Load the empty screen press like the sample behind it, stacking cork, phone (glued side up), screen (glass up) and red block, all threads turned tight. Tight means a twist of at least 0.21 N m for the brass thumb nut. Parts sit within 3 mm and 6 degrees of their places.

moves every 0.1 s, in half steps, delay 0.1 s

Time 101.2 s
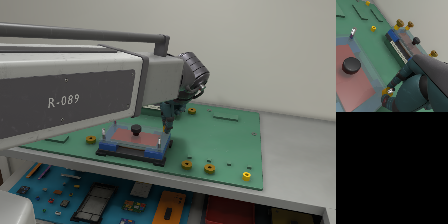C528 R501617447500600500478500598000t517535622i516562622m507532573r492529566l483531559e498561401

R500502500t500506498i500495499
Rt500502500i500498500r500500499
Rt500499500i500501500r500500501l500500501
Rr499500500l499500500
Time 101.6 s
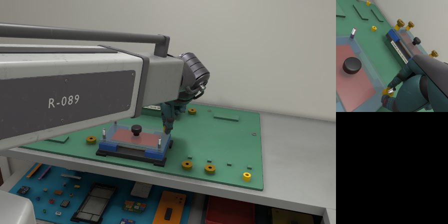C528 R501617447500600500478500598000t517535622i516563622m507532573r492529566l483531559e498561401

Rt500499500i500501500r500500499l501500500
Rt500499500i500501500r500500499l501500500
R499498502t500496500i500503500
R499492502t500491500i500507501m500501503r500500503l500500502
R500482503t499489499i499509500m500502507l499501505
R506476500m500501506r499500503l499500505
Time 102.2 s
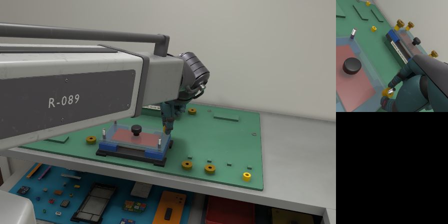C528 R501617447500600500478500598005t517530622i516567623m507533574r492529567l483530559e498561401

R527480484t499495500m500501503r499502506l500501508
R554486465m500501503r499502506l500501506
R585494444m500501503l500501506
R608500430m500501503r500501503l500501502
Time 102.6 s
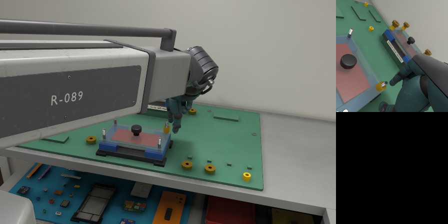C528 R507613443500600500478500598017t515521622i515574623m507534580r492530575l482531567e503557397

R618502422m500501503l500501502
R616504423497500500500m500501503l500501502
R608512430m500501503
R597520436m499501503
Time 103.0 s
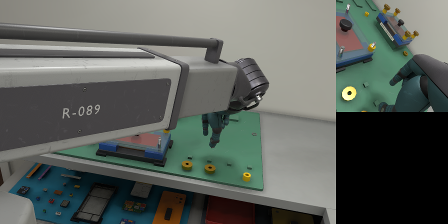C528 R531613428500600501478499598018t515521622i515574623m507535584r492531578l482532569e523557385

R578524449
R561526460
R539524476
R520520489
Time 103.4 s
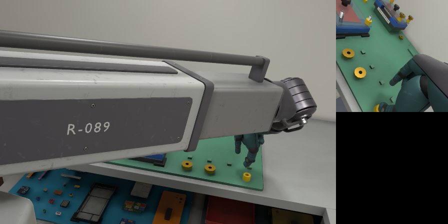C528 R548618416499600500478500598019t515521622i515574623m506536586r492531578l482532570e538562376

R508510497
hold
R499500502
hold
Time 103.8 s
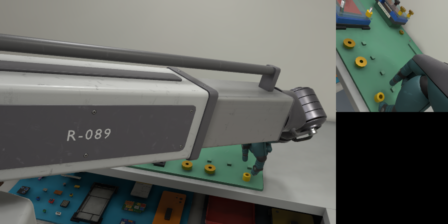C528 R551620414500600500478500598019t515521622i515574623m506536587r492531578l482532570e541564374

hold
hold
R497500503
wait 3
R499520502t500504500i501491499
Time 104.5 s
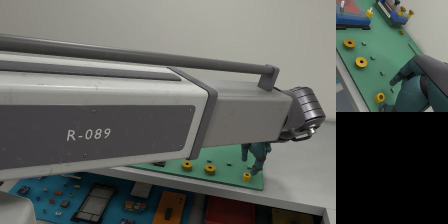C528 R551620414500600500478500598019t515521622i515574623m506536587r492531578l482532570e541564374

R500540503t500506500i501489499
R500542503i501492499
R499530502t500505500i500498500
R499516502t500504500
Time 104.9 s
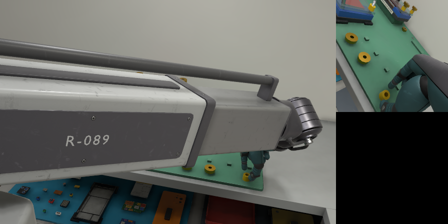C528 R551626414500600500478500598009t515526622i516564622m506536587r492531578l482532570e541569375

Rt500505500
Rt499505500i500497500
Rt499505500i500495499
Rt500505500
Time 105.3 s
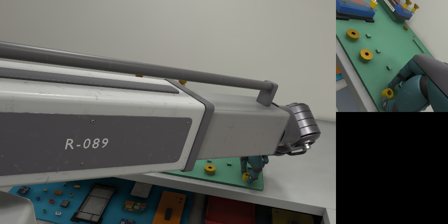C528 R551629414500600500478500598004t515531622i516564622m506536587r492531578l482532570e541571375

Rt500502499i500499500
Rt501506497i501495499m501499498r500500498l501500499
Rt501507497i501492499m501498496r500499496l501499496
Rm501498496l502499496
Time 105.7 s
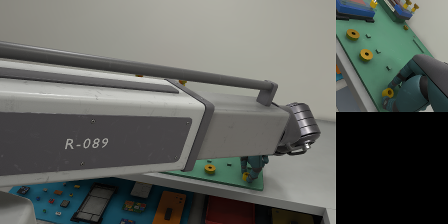C528 R551628414500600500478500598001t515533622i516563622m506536586r492531578l482532570e541571375

Rm500498496r500499496l502499496
Rt500507498m500498496r500499496l501499496
Rm500499496r500499496l501499496
R499494502m500499496r500499496l501500497
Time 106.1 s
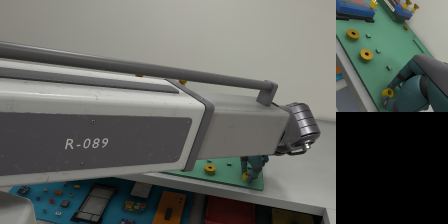C528 R551628414500600500478500598000t515533622i516561622m507534582r492530574l483531565e541571375

R499488502m500499496r500499496l501500497
R499480502
R499476502m500500497r500500496
R500480503
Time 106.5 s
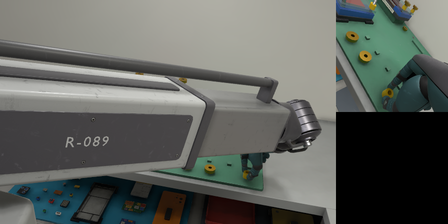C528 R551626414500600500478500598000t515533622i516561622m507532576r492529569l484530560e541569374

R500486503
Rm500500498r500500497l500501500
hold
hold
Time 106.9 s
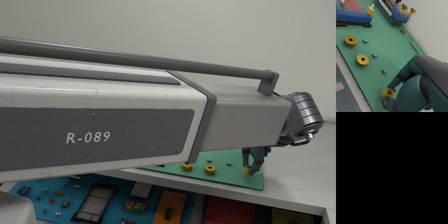C528 R551623414500600500478500598000t515533622i516561622m507533574r492529567l484531559e541566374

R471490509500502500500
R437478517500506500500
R406468527498510499500
R386462531500510500500
